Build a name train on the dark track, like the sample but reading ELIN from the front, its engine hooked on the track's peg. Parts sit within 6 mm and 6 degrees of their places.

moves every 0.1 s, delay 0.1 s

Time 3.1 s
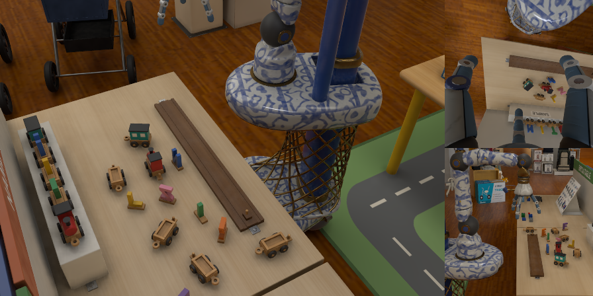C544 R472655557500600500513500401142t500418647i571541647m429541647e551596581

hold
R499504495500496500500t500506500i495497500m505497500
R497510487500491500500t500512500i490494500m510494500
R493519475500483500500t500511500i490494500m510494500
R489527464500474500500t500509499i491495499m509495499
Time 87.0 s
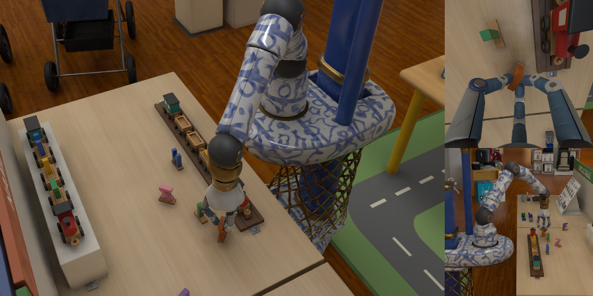C544 R502726421500600500598500479011t500480646i511507645m494505645e533617481

R500463503e507487514
R500453509500501499500e509482521
R500454519500510499500
R499464528501521498500
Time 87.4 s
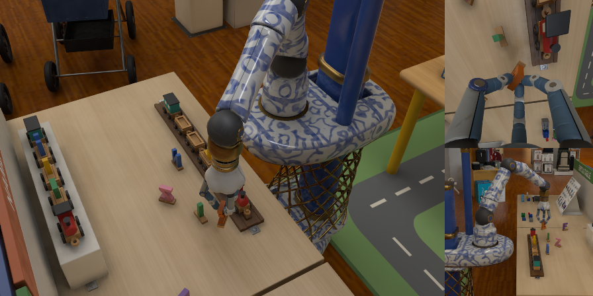C544 R502710424500600499597500477011t500480646i511507645m494505646e535611487

R499478528501535497500
R500489523500546495500
R500495521500552495500
R500497523499553495500
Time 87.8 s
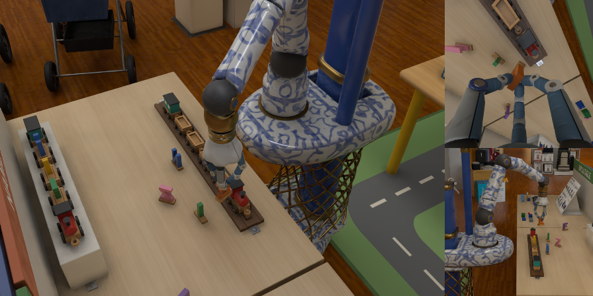C544 R501702433504600498577496437011t500480646i511507645m494505646e538605497

R500499527498552496500
R500500531497552496500
R500500533497553497500
R501499534497553498500
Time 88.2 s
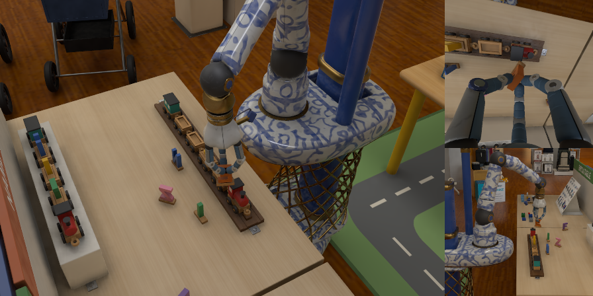C544 R501701444507599491511490401011t500480646i511507645m494505646e540600508

R501500531496552499500
R501500526496551499500i501499500
R501500518496545500500
R501502512497537501500
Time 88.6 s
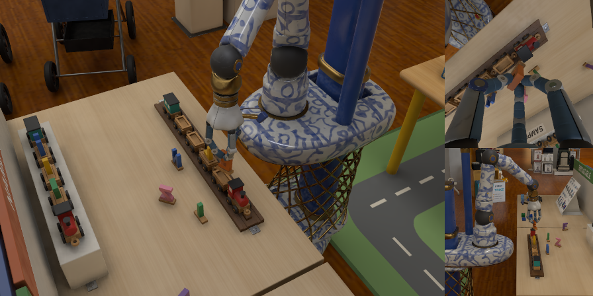C544 R501701457498598482440485421011t500480646i511507645m494505646e543596524

R500509514499522501500
R500516518500509500500
R500520514
R500519507
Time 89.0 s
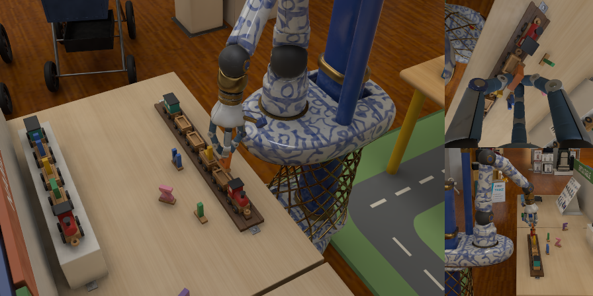C544 R501705463491598481417482448011t500480646i511507645m494505646e544596530

R500512501
R500505500
hold
hold
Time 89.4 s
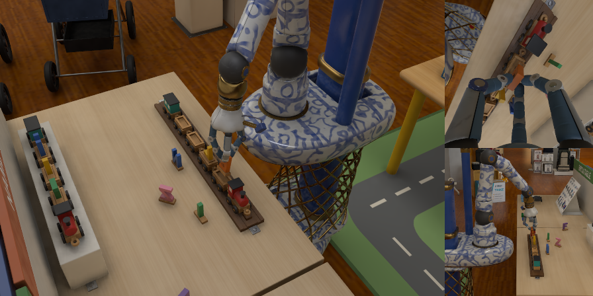C544 R501710465491598481417482448011t500480646i511507645m494505646e543596527

R499504500499500501500
R499508501498500501500
R499509501t500507497i502499500
R499508501
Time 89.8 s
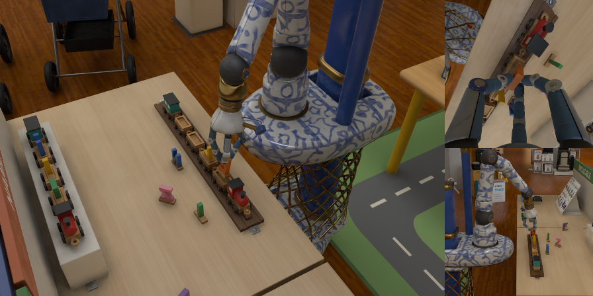C544 R501712465490597480417481448011t500480646i511507645m494505646e543596526

R500506500
R500504500
R500502500
R500502501
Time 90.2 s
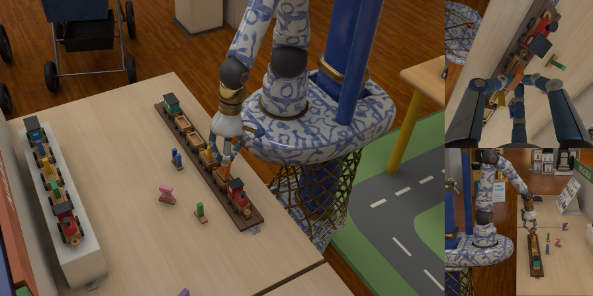C544 R501715465490597480417481448012t500480646i513507645m494505646e543596524

R500501502501500499500
R500500502502500498500
R498500499505500496500
R497501497509500494500
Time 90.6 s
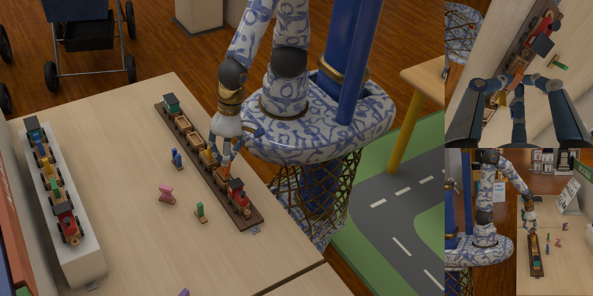C544 R501715466492598482416484448012t500480646i513507645m494505646e542597523

R496502495510500492500e498507468
R495502494510500492500e498509467
R496502494509500494500
R497502495507500495500
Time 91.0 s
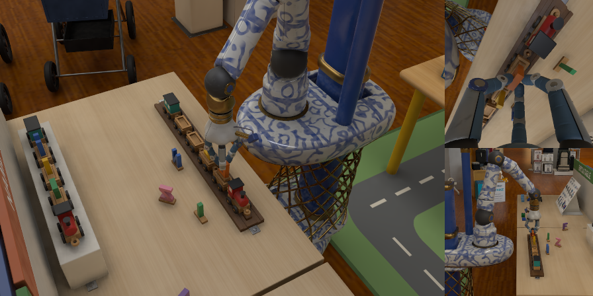C544 R499716464503600496416500446012t500480646i513507645m494505646e541599511

R498502497
R499502498
R499501499
hold
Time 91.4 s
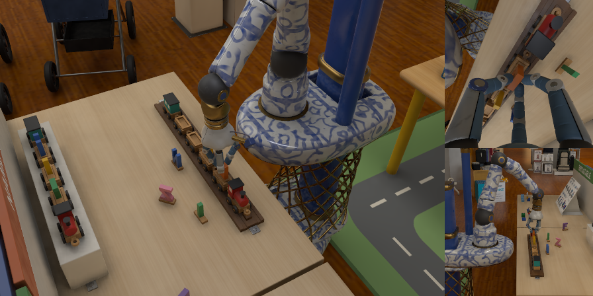C544 R499717463506600500416505447012t500480646i513507645m494505646e540601505

hold
hold
Rt500503499i500499500m501497499
Rt500500499i499500500m501500500
Rt500499500i501501500m499500500
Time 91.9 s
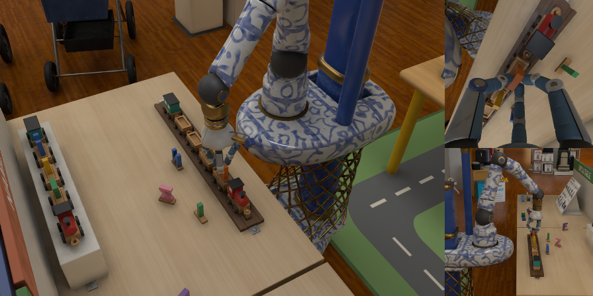C544 R499717463506600500416505447012t500480646i513507645m494505646e540601505

Rt500499500i502501500m498501500
Rt500498500i503501500m497501500
Rt500497500i503501500m497501500
Rt500496500i503502500m496501500
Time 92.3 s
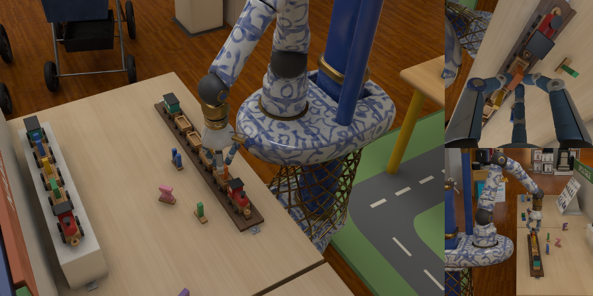C544 R499717463506600500416505447016t500478646i514508645m492506646e540601505

Rt500498500i503502501m492504500
Rt500501500i503502501m490505500
Ri503502501
Rm495502501
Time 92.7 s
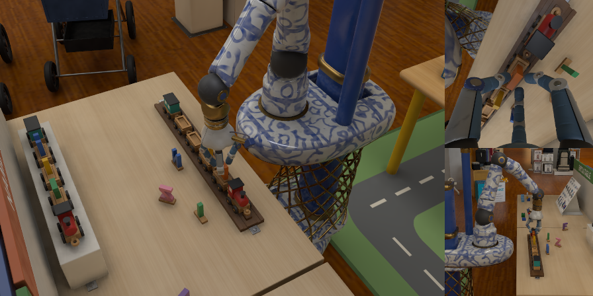C544 R499717463506600500416505447027t500476646i518510646m484510646e540601505

hold
Ri501501501
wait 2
R500490500
R498479497i499500500m501499500
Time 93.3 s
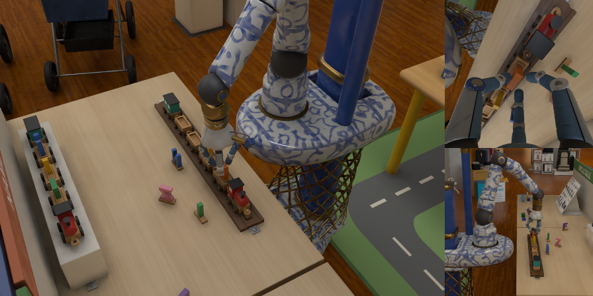C544 R499717463506600500416505447030t500477646i520512647m480511647e540601505

R493470486500500501500t500503499i495497498m505497498
R485469471500500502500t500501500i499499500m501500500
R479481458500500503500
R475495452500500504500m498501501
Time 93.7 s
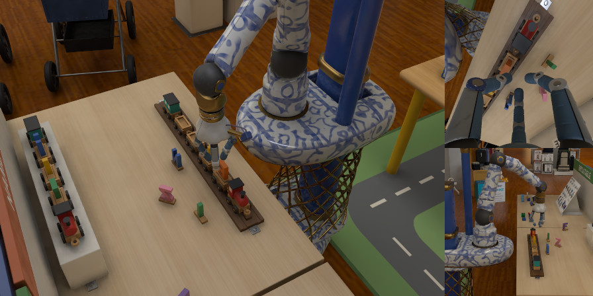C544 R494705455504600500416503446026t500478646i518510646m483510646e541601507

R478509457500500503500i501501500
R483517467500500502500
R489525479
R493530487499500501500
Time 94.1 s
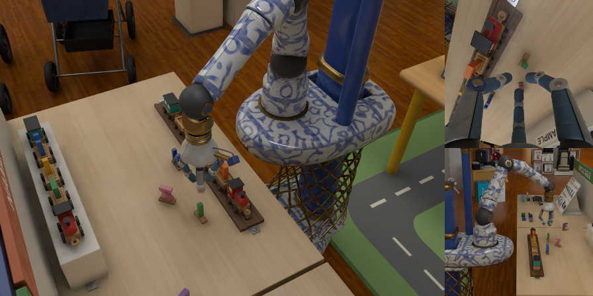C544 R487708440501600501416501446028t500478646i519511646m481511647e537608491

R496528494
R499522498
R500513500
hold
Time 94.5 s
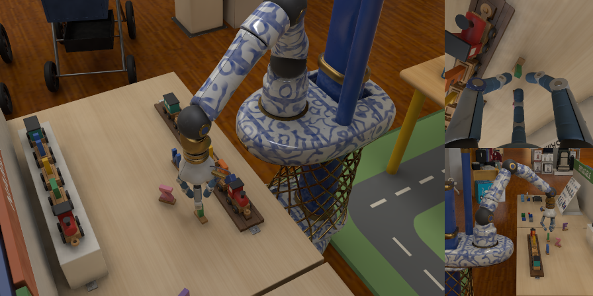C544 R485719436500600501416500446028t500478646i519511646m481511647e534613484

hold
hold
R501506500500499500500
R502513500e501504493
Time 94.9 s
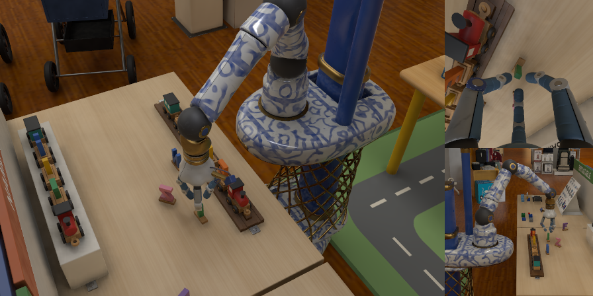C544 R485721436500600500416500446028t500478646i519511646m481511647e534614484

R502517500e501506491
R501517500t500502500i498499500m503498500
R500516501t500504500i496498500m505497500
R500513501t500504500
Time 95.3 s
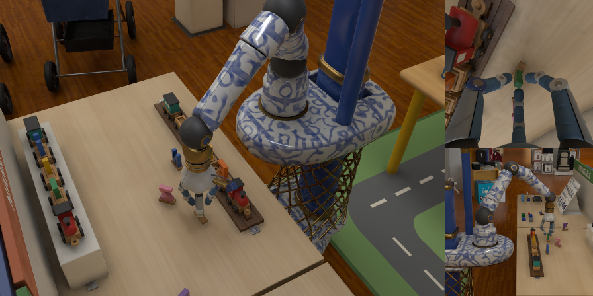C544 R486727436500600500416500446027t500478646i519511646m482511647e534616481

R500507500t500504500i496498500m505497500
Rt500504500i496498500
Rt500501500i499499500m502499499
Rt500504498i494496497m506496496
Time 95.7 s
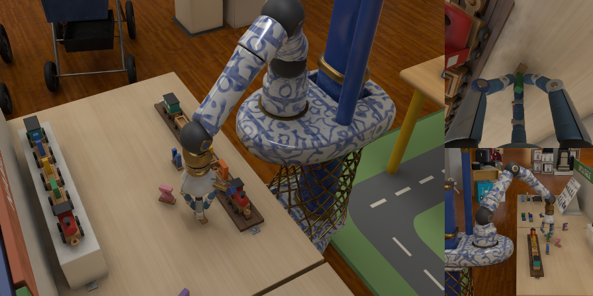C544 R486730436500600500416500446015t500484646i514508647m488507647e533618479

Rt500504500i496498500m505497500
Rt500500501i500501500m499501500
Rt500502499i497498498m503499498
Rt500504498i493496496m506497496
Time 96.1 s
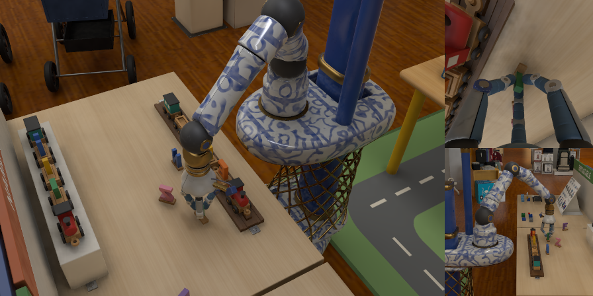C544 R486730436500600500416500446013t500485647i513508647m489506647e533617480

hold
Rt500504498m507497497
hold
Rt500504498
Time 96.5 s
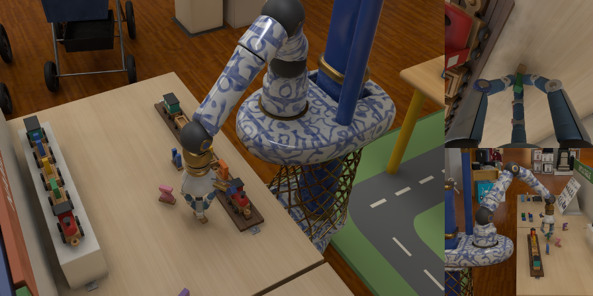C544 R486730436500600500416500446011t500486646i513507646m490506646e533617479

R500499500
R500490500
R500479501
R500464504
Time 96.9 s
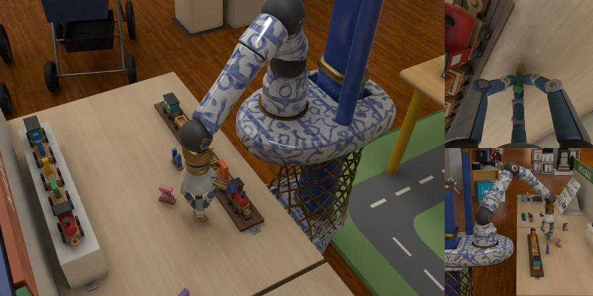C544 R486728436500600500416500446011t500486646i513507646m490506646e533617480

R499454509
R497453524500501499500
R495460541501502496500
R492476555502504492500
